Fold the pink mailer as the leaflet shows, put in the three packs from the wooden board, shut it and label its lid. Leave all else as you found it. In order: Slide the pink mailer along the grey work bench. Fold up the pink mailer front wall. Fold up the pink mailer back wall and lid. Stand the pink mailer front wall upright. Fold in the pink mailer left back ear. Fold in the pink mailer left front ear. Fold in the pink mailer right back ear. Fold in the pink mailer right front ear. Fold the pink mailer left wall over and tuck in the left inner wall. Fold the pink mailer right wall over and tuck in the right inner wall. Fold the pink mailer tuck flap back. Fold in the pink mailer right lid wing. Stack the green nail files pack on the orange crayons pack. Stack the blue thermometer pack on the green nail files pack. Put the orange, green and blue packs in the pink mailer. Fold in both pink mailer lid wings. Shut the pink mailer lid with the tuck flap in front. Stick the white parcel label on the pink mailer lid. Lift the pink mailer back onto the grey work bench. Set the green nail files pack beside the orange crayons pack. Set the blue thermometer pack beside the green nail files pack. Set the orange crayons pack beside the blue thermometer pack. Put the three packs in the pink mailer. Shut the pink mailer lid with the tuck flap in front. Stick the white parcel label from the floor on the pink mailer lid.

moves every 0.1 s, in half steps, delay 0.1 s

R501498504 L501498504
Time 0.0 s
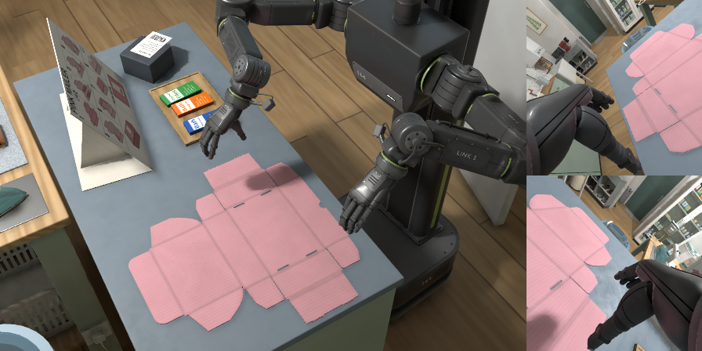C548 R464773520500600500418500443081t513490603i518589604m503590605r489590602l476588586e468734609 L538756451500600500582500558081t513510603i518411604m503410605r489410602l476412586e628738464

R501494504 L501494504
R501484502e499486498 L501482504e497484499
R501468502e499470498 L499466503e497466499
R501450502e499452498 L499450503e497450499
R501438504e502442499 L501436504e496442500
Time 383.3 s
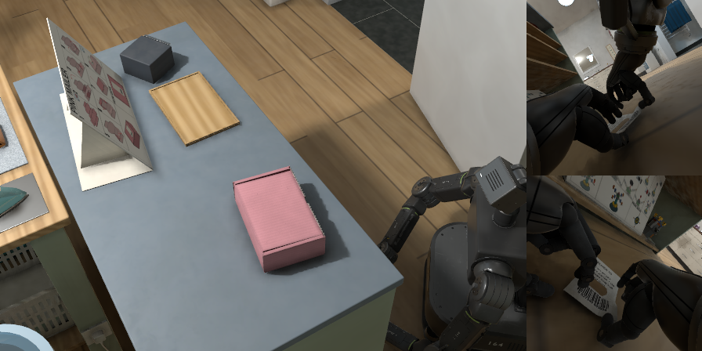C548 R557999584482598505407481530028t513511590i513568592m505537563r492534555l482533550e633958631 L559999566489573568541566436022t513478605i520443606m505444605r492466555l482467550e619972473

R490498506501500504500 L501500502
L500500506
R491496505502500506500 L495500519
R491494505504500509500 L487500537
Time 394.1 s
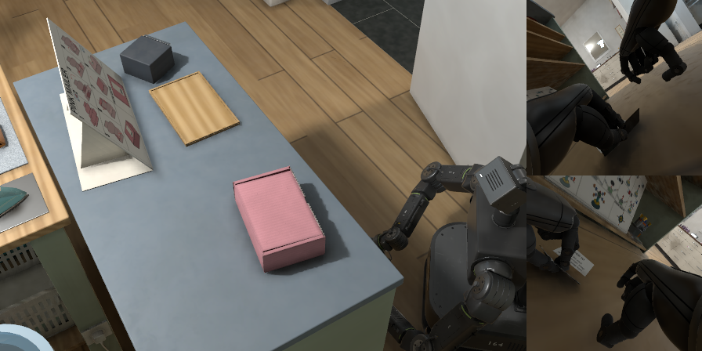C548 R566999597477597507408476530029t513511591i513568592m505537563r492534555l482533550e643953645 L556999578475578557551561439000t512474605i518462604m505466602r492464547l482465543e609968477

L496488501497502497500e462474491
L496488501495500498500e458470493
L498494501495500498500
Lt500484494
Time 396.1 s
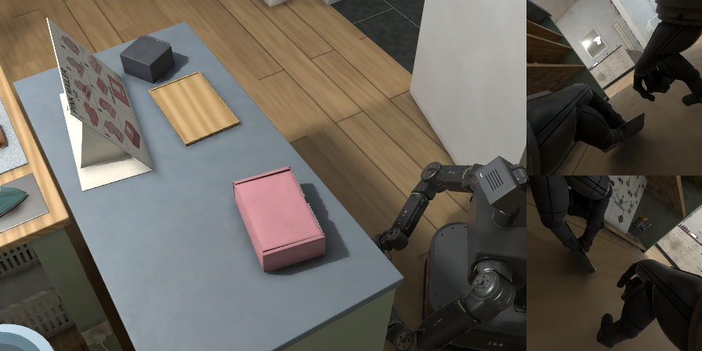C548 R566999597477597507408476530029t513511591i513568592m505537563r492534555l482533550e643952644 L554999579476580555552558438000t512472604i519462604m505464602r492464547l482465543e594956474

L497456503
L497454503
L499454503
L501458502
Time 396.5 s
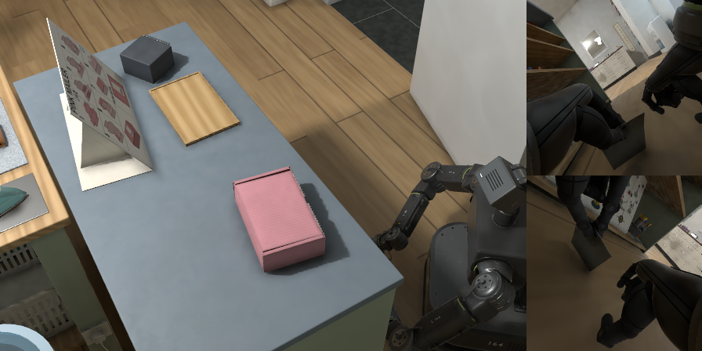C548 R566999597477597507408476530029t513511591i513568592m505537563r492534555l482533550e643952644 L553996580476580555552558438000t512472604i519462604m505464602r492464547l482465543e589949472

L501470502
L500484500500502500500
Lt501492498i500501500m499504497
hold
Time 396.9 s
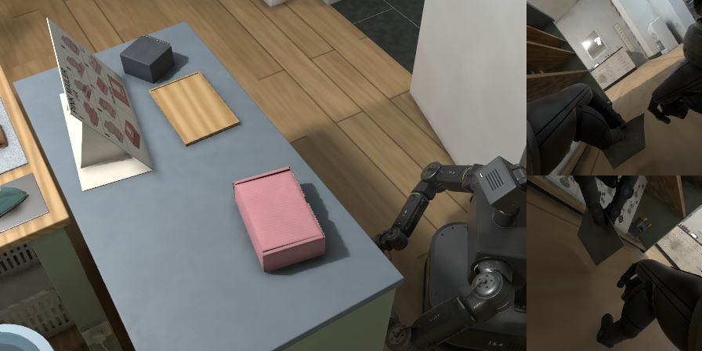C548 R566999597477597507408476530029t513511591i513568592m505537563r492534555l482533550e643952645 L553992580476580555552558437000t512472604i519462604m505464602r492464547l482465543e587946472

hold
hold
R508464525
R514428548500496500500 L501496497
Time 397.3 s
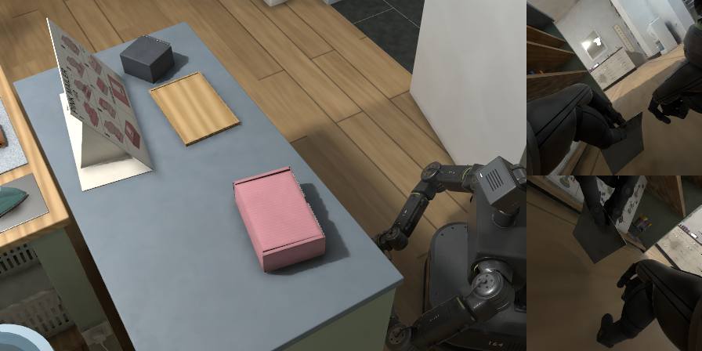C548 R567999598477597507408476530029t513511591i513568592m505537563r492534555l482533550e644952645 L553992580476580555552558437000t512472604i520461605m504465602r492464547l482465543e587946472

R512398553499488496500 L499474487504496505500
R503388542497476493500 L499452475507492508500t500492498i499503499
R492390523498466488500e505414556 L497434465511490511500
R484396508497460486500e494416545 L496430461513490512500
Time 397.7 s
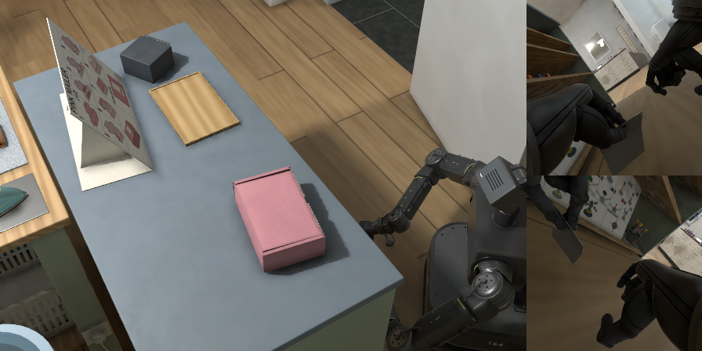C548 R568993606480598504404480519029t513511591i513568592m505537563r492534555l482533550e648939656 L553986577472577556552562441000t512472604i520461604m504465602r492464547l482465543e587944467

R480402499497458486500 L497428460513490512500t500490497i498504498m500504498
R479404495496456484500 L497428460513490512500t500488496i498505498m500505497
R478404493496456484500 L497426460511490513500
R478404493496456484500 L496428461511490513500t500486496i499506498m499507497
